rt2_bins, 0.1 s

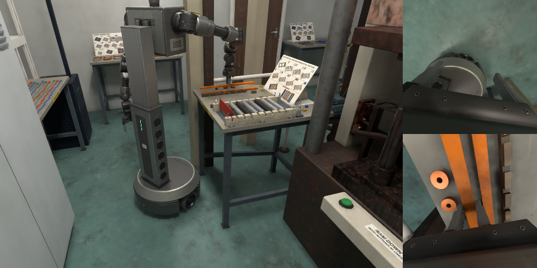R 563 -218 910, 0 0 -100, -58 -82 0, 24. L -19 385 562, 0 0 -100, 98 17 0, 110. Base. Camera -1109 -1338 1549, 67 57 -48, 64 -77 -2

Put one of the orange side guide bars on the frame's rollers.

0 125 124 142 128 128 128 219 128 128 128 128 128 128 0 128 128 128
